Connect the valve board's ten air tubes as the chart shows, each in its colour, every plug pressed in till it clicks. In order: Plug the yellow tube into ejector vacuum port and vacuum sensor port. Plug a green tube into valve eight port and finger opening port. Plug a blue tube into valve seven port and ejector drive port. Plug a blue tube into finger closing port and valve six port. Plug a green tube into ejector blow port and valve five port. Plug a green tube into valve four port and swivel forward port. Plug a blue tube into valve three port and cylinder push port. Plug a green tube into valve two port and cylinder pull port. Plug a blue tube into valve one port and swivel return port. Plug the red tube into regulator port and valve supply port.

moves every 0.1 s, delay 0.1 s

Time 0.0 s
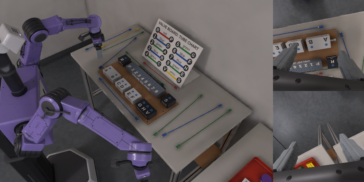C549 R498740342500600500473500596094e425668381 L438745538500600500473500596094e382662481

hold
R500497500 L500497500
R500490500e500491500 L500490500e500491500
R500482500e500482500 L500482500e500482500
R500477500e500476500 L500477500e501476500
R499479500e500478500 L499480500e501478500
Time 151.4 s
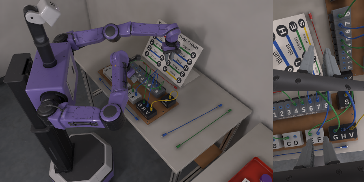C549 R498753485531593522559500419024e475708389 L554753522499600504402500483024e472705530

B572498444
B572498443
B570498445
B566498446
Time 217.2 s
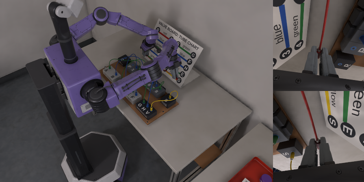C549 R557778520519593468587500549012e513707463 L509778578482595524422501437012e439697574

R477430512505525502500 L487428502486501490500
R473439514506526502500 L485438503485501489500
R468449516508526503500 L483448504484501488500
R465459518509526503500 L481458504484500487500
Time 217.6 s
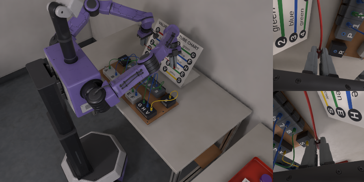C549 R551758523509595469596499526012e510698465 L506757579492599511422500438012e426688581

R462467519511526502500 L479466505483500487500
R459473521513525501500 L478473505483500487500e450501526
R457478522514524501500 L477478506483501487500
R455483522516523500500 L476483506483501487500
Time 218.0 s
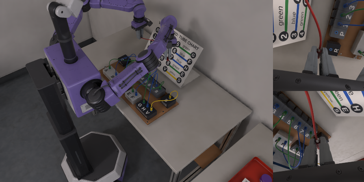C549 R540748529501598478600499500012e510694462 L500747580505600494422500438012e411687589

R454487523517522499500 L475487506483501487500
R453490523518521497500e515505476 L474490506483501487500
R452493524519520496500e514508478 L474493506483501487500
R451495524521519495500 L474496507483500487500
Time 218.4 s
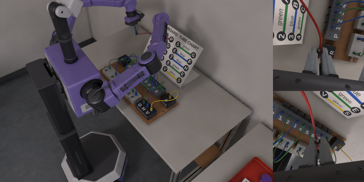C549 R526744536500600495598499478012e513694455 L493743582518596477421500439012e397693596

R451497524522517494500 L474498507483500487500
R452498523523516493500 L474500507483500487500
R453500522523515492500 L475502506483501487500
R454503522523513491500 L476504506484501488500
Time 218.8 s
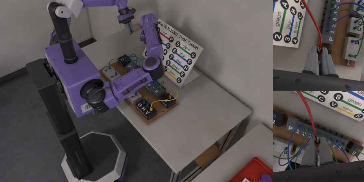C549 R512743543508598516592499461012e517697451 L485743584531587461421500439012e383701599

R456505521523512490500 L477506506484501488500
R458509520523511489500 L478510506485501489500
R460511519523510488500 L479512505485500489500
R462515517523509487500 L480516505485500489500
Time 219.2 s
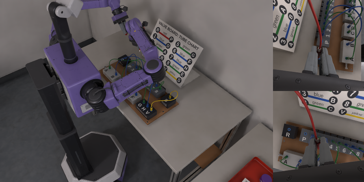C549 R500745549522591536586499450012e517699451 L478744586540575447420500440012e373708600

R464518516523507486500 L481519505485500489500
R467524514523506485500 L483525504486501489500
R470530513523505485500 L485531504486501490500
R476541510523504485500 L488542503487501490500
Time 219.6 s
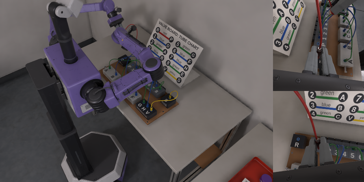C549 R490750554538576553582499443012e515700457 L473750587548561437420500440012e366715599

R482552507522504485500 L491553502487500491500
R490562506521503485500 L495563500489500491500
R496567506520502486500 L500569497490500492500
R503566509517501488500 L505568492492500493500
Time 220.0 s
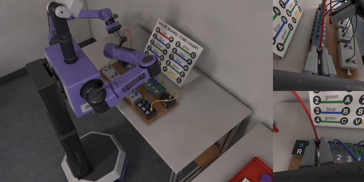C549 R484766557551556565579499439012e511706466 L470765588552548429420500441012e366719599

R509560513515500490500 L509562486493500494500
R513547516510500492500 L512549482495499496500
R514534517507500495500 L513535481
R511520513 L511520485
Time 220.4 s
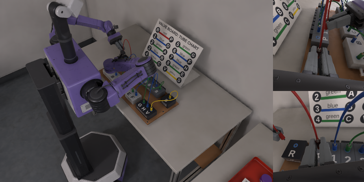C549 R487783561556541572579500439012e507716473 L473783584555539426420500441012e373722601

hold
hold
hold
hold
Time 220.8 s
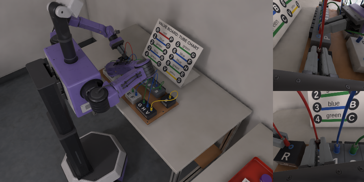C549 R489786563556538573579500439012e507718474 L475786581556538426420500440012e375723601

R501500500 L500500500
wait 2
R502500500501501499500 L501499500498501499500
R503501500502501498500 L501499501497501498500
R502503501 L501501501
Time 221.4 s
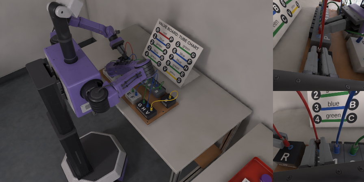C549 R489787563557537573579500438012e506719474 L475786581555537425420500440012e376723601

R501504501 L501503501
R500506500 L500505500
R500506500 L500506499
R500507499 L500507499
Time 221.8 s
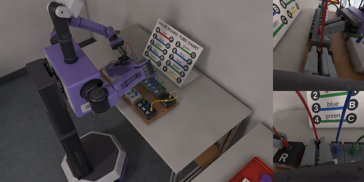C549 R489788564558536573578500438012e506720474 L475787582556535425420500441012e377724601

R500507500 L500508499
R501509499 L500509500
R501511499 L500511500
R501513499 L500513500
